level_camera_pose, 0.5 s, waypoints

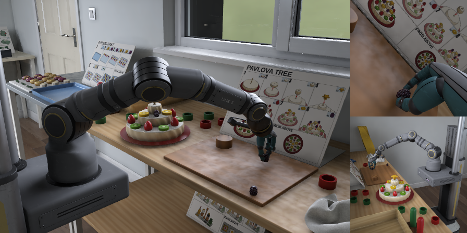R 281 475 1001, 0 100 0, 73 0 68, 8, tips 13 24 104, 13 52 105, 5 37 55. Base. Camera 515, 0 32 95, 100 1 0
R570619500500600500573500568008t500500500i500500500m500500500 B500500500

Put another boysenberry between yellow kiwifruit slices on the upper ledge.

R551609521500600500547500588000t500507498i501493498m500501498
